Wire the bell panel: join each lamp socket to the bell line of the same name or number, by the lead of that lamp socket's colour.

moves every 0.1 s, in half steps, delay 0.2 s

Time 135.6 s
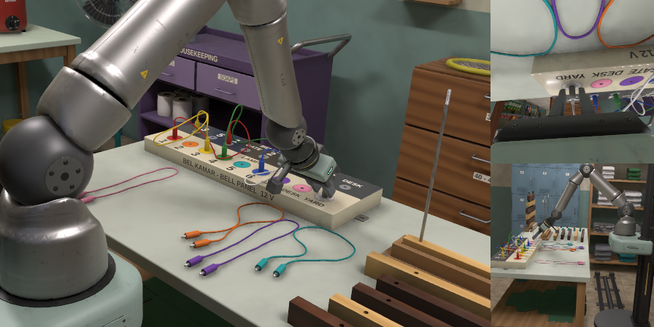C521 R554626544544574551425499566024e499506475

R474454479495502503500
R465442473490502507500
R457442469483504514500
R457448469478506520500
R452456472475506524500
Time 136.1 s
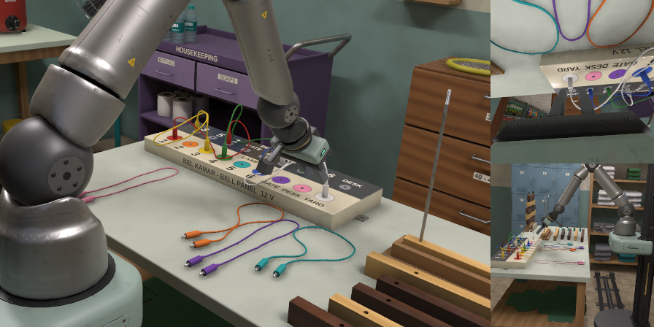C521 R547616539542579546426500567024e491498471

R448462470475508527500
R445468470472508526500
R442472469472508526500
R442478469473508528500
R440486469473508528500
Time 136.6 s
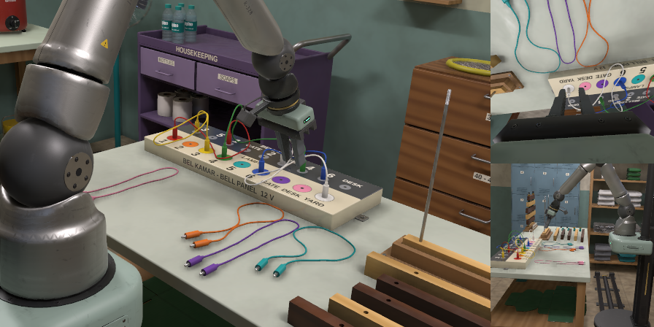C521 R533605531523594523430500572024e471489471

R438492470475506527500
R436496471475506527500
R436502471476508529500
R436508471476508529500
R437514473476506529500
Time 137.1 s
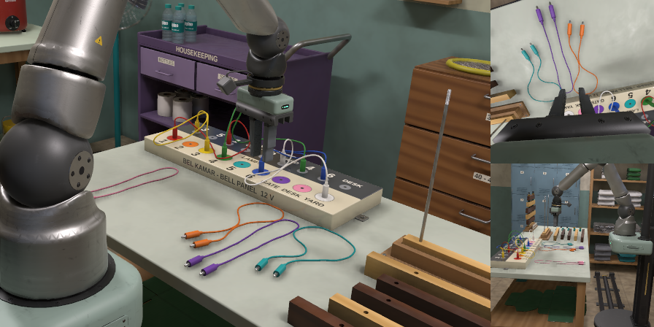C521 R516601522499600499436500576024e466487471

R439520474477506530500e507520532
R441528475477508530500
R444534475477508530500
R449542479479506529500
R456550482479506529500
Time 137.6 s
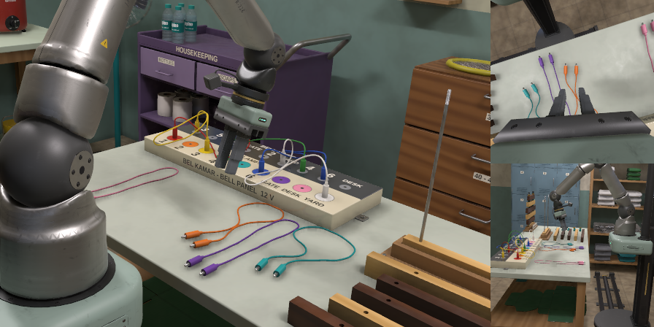C521 R499607515471593479441500581024e468492477

R463556484480508531500
R469560487480508531500
R479562490482506527500
R487560495486504522500
R493544497491504516500
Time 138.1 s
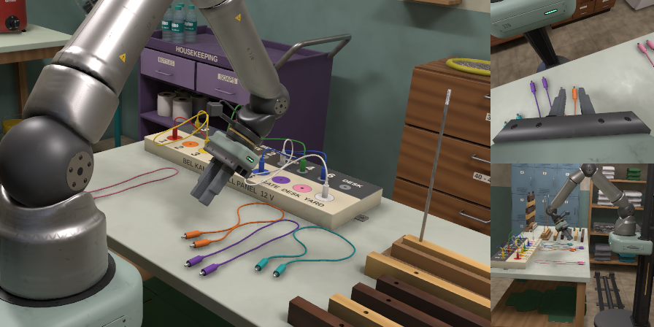C521 R488622510444575465447500585024e478505490

R496528498496502508500
hold
R498504501500500500500
R500500500
hold
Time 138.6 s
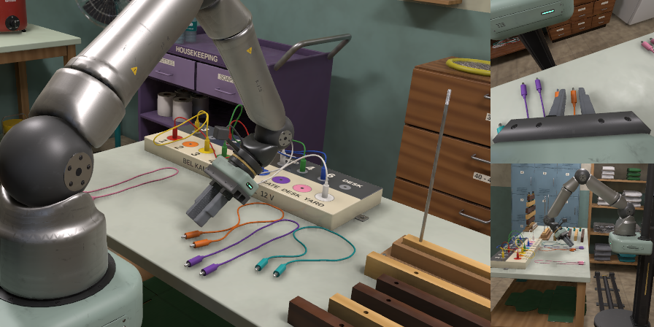C521 R487630510436567462448500586024e485517497

R500502500
R500512500
R501522502
R499528503
R499530503
R500524500
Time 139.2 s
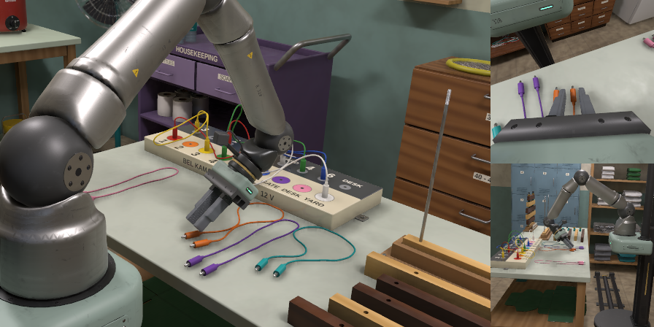C521 R487634510436567462448500586024e485519498

R500512500
R500504500
hold
R500500500500500500476
hold
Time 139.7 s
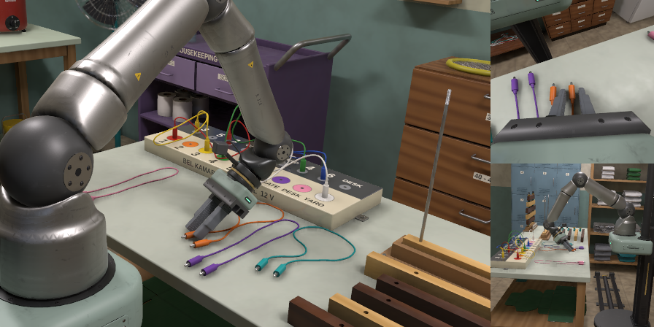C521 R486638510436567462448500586024e487523500

hold
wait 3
R501486502501500497500
R503468505504498495500
R506444515508494487500
R510430525512492479500
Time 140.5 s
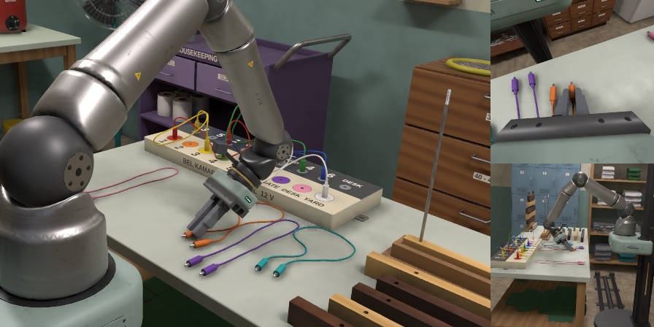C521 R487637510437567462448500586011e486522499

R513424537516490474500
R520428550520488472500
R524436559522488472500
R525442565522488472500
R528450573522488472500
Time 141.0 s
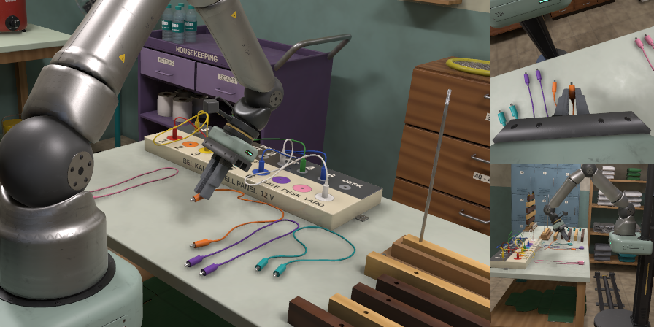C521 R490619519455583467442500581011e475504491

R529456577522490472500e465482492
R532462578522490472500
R533468579525488473500
R534474581526488475500
R533478584526488475500
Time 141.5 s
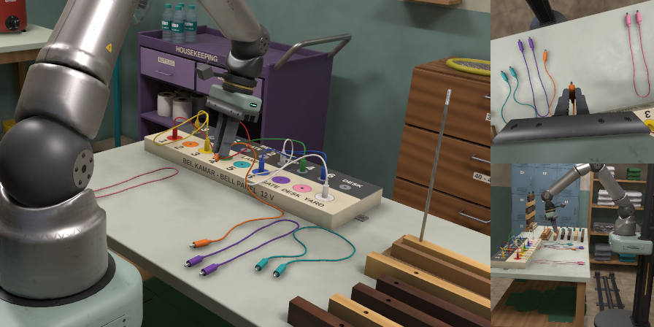C521 R498605538481597483433500574011e465498487

R533484584526488475500
R533490584526488475500
R535494585527488476500
R535500585529488478500
R535510583529488478500
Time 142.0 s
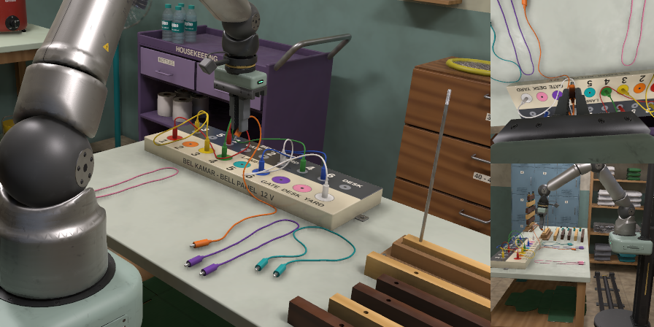C521 R507600561506600507425500566011e462499489

R533516584530488477500
R532526582530488477500
R531536576530488480500
R528552566531488481500
R523562555529490482500
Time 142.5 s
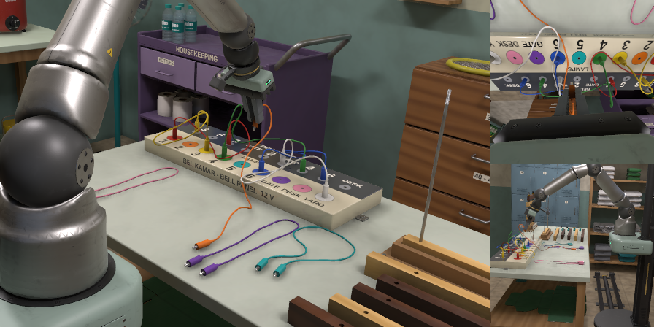C521 R517603585524591535418500557011e463505496

R514564539524492486500
R510560522518494490500
R506542508511496495500
R502526503
hold
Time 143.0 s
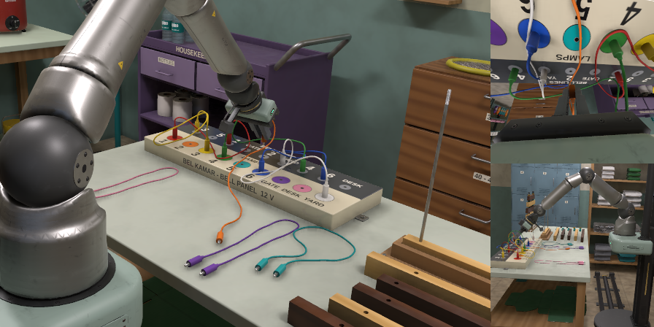C521 R522618598532576557413500550011e469516503

hold
R499502498
hold
hold
hold
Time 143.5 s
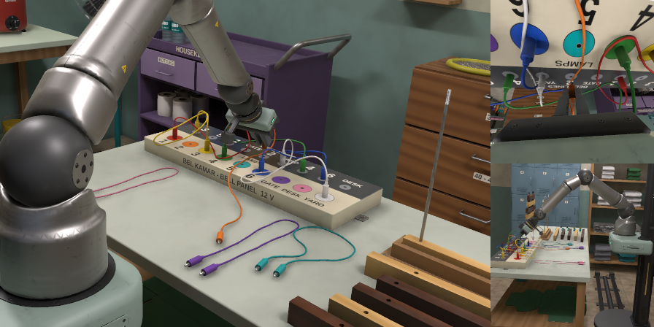C521 R522621599533574559413499549011e471518504

R502506496
R502512496
R498514501
R493510507
R489504515
